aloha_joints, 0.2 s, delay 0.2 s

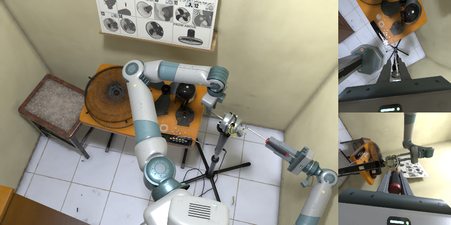R joints 42 2 -30 77 -70 81 -138, 567 158 998, -37 93 0, 30 12 95, 29. L joints 81 76 -65 126 -81 105 -16, 437 418 1022, -1 0 -100, 92 38 0, 25. Torso joints 681. Base. Camera -14 -29 2259, 21 39 -90, 85 -52 -3
[1.422, 1.321, -1.127, 2.202, -1.422, 1.837, -0.285, 0.20, 0.736, 0.041, -0.529, 1.347, -1.225, 1.417, -2.413, 0.23, 0.681, 0.000, 0.000, 0.000]

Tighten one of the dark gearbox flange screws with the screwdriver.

[1.364, 1.333, -1.151, 2.211, -1.485, 1.773, -0.302, 0.20, 0.736, 0.041, -0.528, 1.346, -1.224, 1.417, -2.414, 0.15, 0.682, 0.000, 0.000, 0.000]
